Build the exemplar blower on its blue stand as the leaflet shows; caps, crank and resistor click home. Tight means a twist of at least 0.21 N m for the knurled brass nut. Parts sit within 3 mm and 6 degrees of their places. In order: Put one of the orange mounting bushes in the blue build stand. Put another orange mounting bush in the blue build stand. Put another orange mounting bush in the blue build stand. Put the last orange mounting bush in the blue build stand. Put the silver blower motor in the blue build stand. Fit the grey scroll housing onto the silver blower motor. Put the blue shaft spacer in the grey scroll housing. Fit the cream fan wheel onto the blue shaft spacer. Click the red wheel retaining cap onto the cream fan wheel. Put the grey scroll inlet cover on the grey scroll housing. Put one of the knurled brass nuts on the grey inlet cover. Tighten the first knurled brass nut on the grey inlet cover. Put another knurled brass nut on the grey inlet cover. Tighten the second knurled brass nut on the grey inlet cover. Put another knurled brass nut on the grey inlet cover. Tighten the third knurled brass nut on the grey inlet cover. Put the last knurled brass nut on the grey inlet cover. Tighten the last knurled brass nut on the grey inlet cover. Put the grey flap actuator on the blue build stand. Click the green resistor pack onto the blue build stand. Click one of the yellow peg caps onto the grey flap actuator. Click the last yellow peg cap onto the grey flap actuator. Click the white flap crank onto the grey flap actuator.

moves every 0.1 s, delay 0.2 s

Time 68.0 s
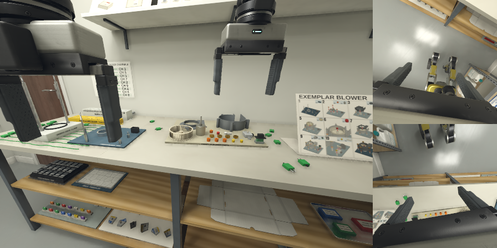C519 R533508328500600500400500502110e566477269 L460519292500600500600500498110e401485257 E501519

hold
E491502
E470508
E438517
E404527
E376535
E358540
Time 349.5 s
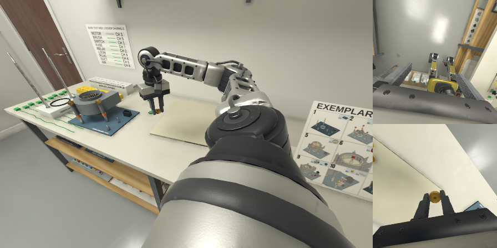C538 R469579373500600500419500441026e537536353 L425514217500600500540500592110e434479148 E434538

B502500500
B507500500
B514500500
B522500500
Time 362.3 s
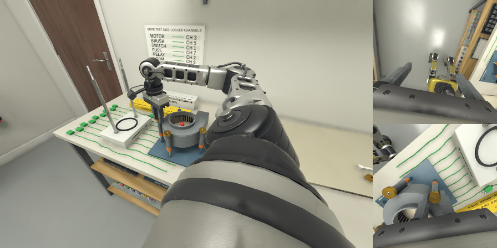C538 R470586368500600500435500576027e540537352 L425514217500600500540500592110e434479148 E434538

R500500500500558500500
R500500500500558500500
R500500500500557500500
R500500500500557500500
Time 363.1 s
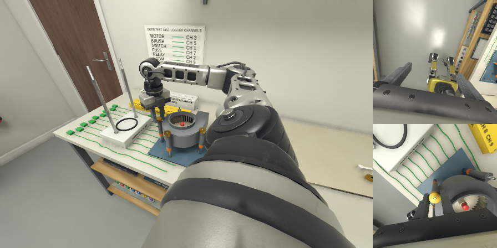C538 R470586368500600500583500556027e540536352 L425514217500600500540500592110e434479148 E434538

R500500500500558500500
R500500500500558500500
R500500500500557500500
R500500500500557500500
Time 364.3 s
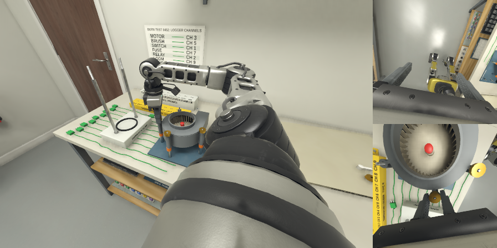C538 R470586368500600500509500400027e540537352 L425514217500600500540500592110e434479148 E434538

R500499500500482500508
R500500500500464500500
R500501500500451500500
R500500500500446500500
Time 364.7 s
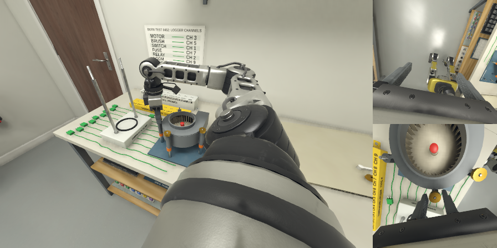C538 R470586368500600500526500404035e540537353 L425514217500600500540500592110e434479148 E434538

R500500500500444500500e500497501
R500500500500443500500
R500500500500442500500
R500500500500442500500
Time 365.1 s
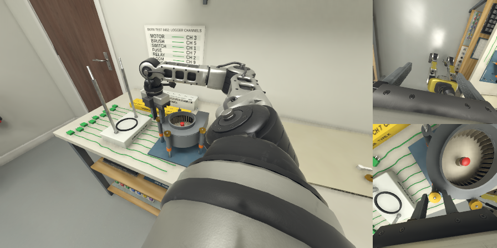C538 R470586368500600500581500442035e540537353 L425514217500600500540500592110e434479148 E434538

R499500500500443501500
R500500500500443501500
R500500500500443500500
R500500500500442500500
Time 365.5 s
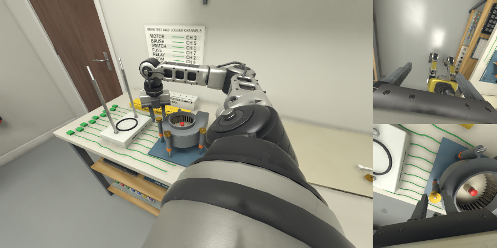C538 R470586368500600500595500531035e540536353 L425514217500600500540500592110e434479148 E434538

R500500500500442500500
R500500500500443500500
R500500500500443500500
R500500500500443500500
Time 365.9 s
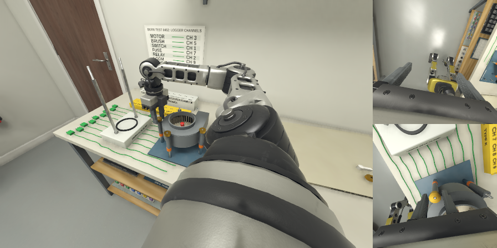C538 R470586368500600500540500592035e540536352 L425514217500600500540500592110e434479148 E434538

R500500500500443500500
R500500500500442500500
R500500500500442501500
R500500500500443501500
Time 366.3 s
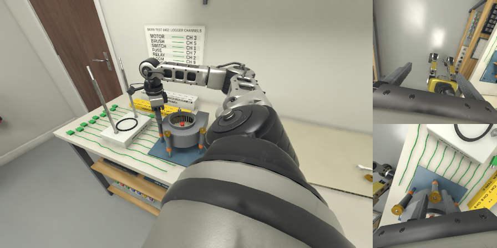C538 R470586368500600500459500591035e540537353 L425514217500600500540500592110e433479148 E434538

R500500500500443500500
R500500500500442500500
R500500500500442500500
R500500500500443500500
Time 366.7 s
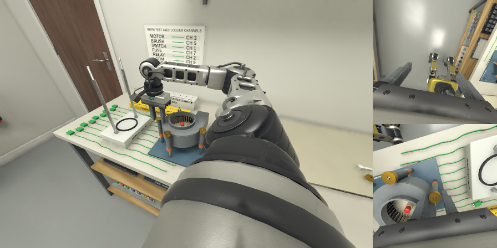C538 R470586368500600500405500530035e540537352 L425514217500600500540500592110e433479148 E434538

R500500500500443500500
R500500500500443500500
R500500500500443500500
R500500500500446500500
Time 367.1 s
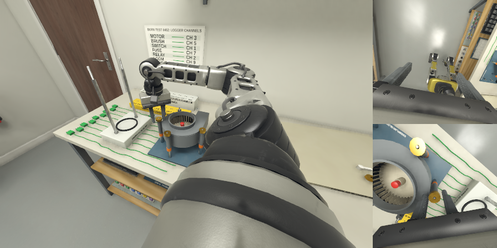C538 R470586368500600500409500459035e540537353 L425514217500600500540500592110e434479148 E434538

R500500500500466500500
R500500500500487500500
hold
hold
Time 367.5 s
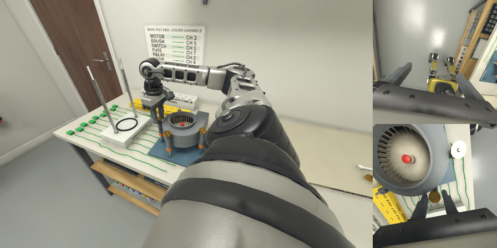C538 R470586368500600500457500410035e540537353 L425514217500600500540500592110e434479148 E434538

hold
hold
R501500500
hold
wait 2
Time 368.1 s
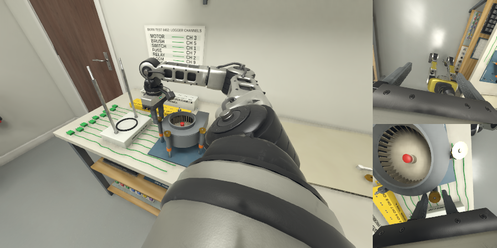C538 R470586368500600500459500409035e540537353 L425514217500600500540500592110e434479148 E434538

R500500500500518500465
R500500500500537500500
R500500500500550500500
R500500500500555500500
R500500500500557500500
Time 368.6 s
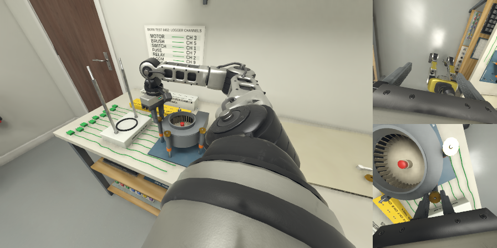C538 R470586368500600500437500422027e540537352 L425514217500600500540500592110e434479148 E434538

R501500500500557500500
R501500500500557500500
R501500500500558500500
R501500500500558500500
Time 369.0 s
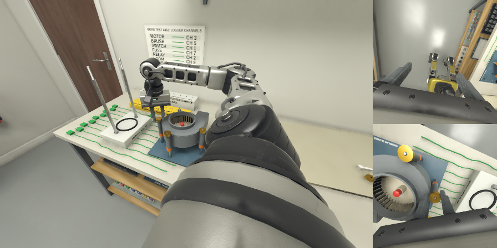C538 R470586368500600500402500482027e540537352 L425514217500600500540500592110e434479148 E434538

R501500500500557500500
R501500500500557500500
R501500500500558500500
R501500500500558500500
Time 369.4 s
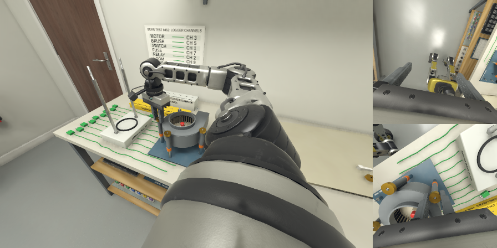C538 R470586368500600500427500569027e541537352 L425514217500600500540500592110e434479148 E434538

R501500500499557500500
R501500500499557500500
R501500499499558500500
R501500499499558500500
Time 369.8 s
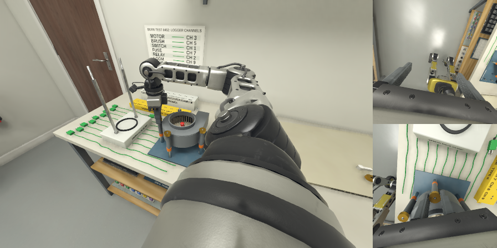C538 R470586368500600500502500600027e540537352 L425514217500600500540500592110e434479148 E434538

R501500499499557500500
R501500499499557500500
R501500499499557500500
R501500499499558500500
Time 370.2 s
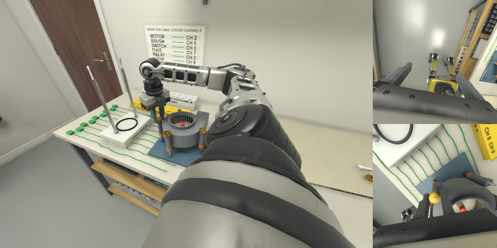C538 R470586368500600501569500573027e540537352 L425514217500600500540500592110e434479148 E434538

R501500499499558500500
R501500499499557500500
R501500499500557501500
R501500499500558500500
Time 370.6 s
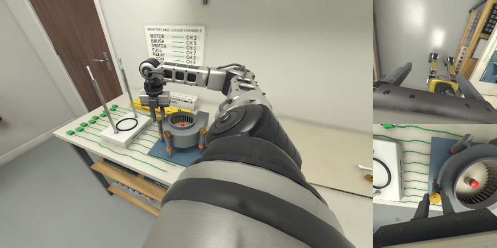C538 R470586369500600501600500497027e540538352 L425514217500600500540500592110e434479148 E434538

R500500499500558500500
R500499499500557500500
R500499499500553500500
R500499499500534500500
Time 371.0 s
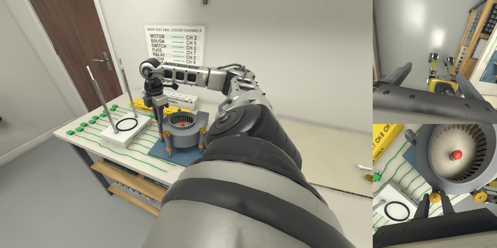C538 R470586368500600500557500418027e540538352 L425514217500600500540500592110e434479148 E434538

R500499499500513500500
hold
hold
R500499499500481500510
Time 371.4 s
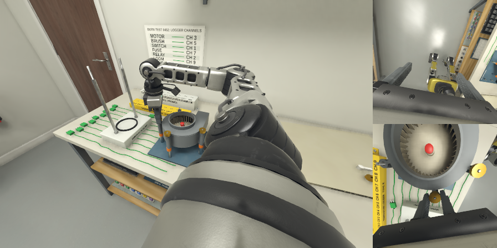C538 R470586368500600500509500400027e540538352 L425514217500600500540500592110e434479148 E434538

R500499499500462500508
R500500500500450500500
R500501501500445500500e500496501
R500500501500443500500
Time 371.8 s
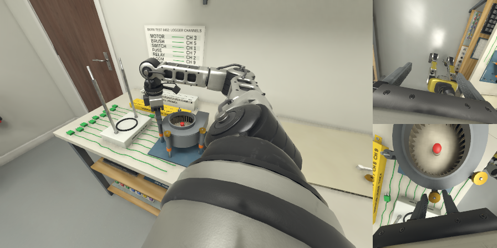C538 R470586368500600500535500406035e540538352 L425514217500600500540500592110e433479148 E434538

R501499500500443500500
R501500500500443500500
R500500500500443500500
R500500500500443500500
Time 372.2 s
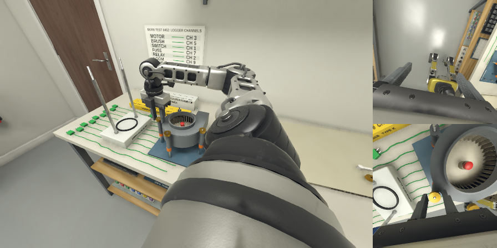C538 R470586368500600500592500461035e540537352 L425514217500600500540500592110e434479148 E434538

R500500500500442500500
R500500500500442500500
R500500500500443500500
R500500500500443500500
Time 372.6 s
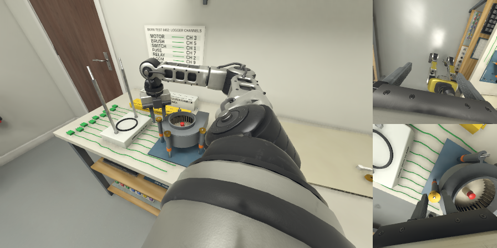C538 R470586368500600500591500542035e540537352 L425514217500600500540500592110e434479148 E434538

R500500500500443500500
R500500500500443500500
R500500500500442500500
R500500500500442500500
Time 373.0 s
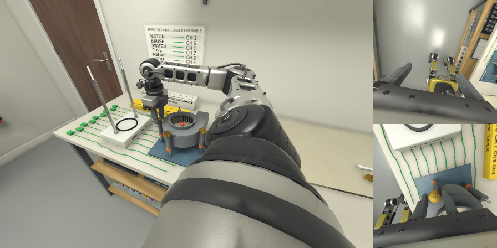C538 R470586368500600500530500595035e540537352 L425514217500600500540500592110e433479148 E434538

R500500500500443500500
R500500500500443500500
R500500500500443500500
R500500500500442500500
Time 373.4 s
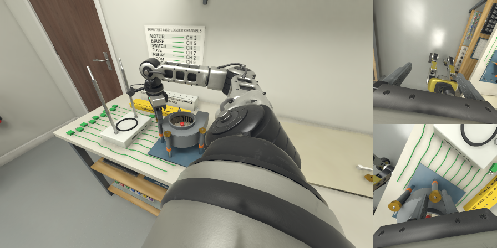C538 R470586368500600500458500591035e540537352 L425514217500600500540500592110e433479148 E434538

R500500500500442500500
R500500500500443500500
R500500500500443500500
R500500500500443500500
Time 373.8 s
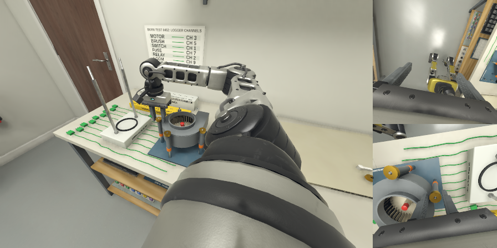C538 R470586368500600500402500519035e540537352 L425514217500600500540500592110e434479148 E434538

R500500500500443500500
R500500500500442500500
R500500500500446500500
R500500500500466500500
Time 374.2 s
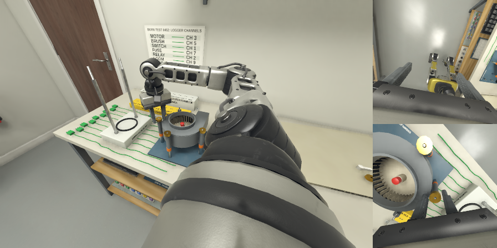C538 R470586368500600500420500440035e541537352 L425514217500600500540500592110e434479148 E434538

R500500500500487500500
hold
hold
R500500500500519500465
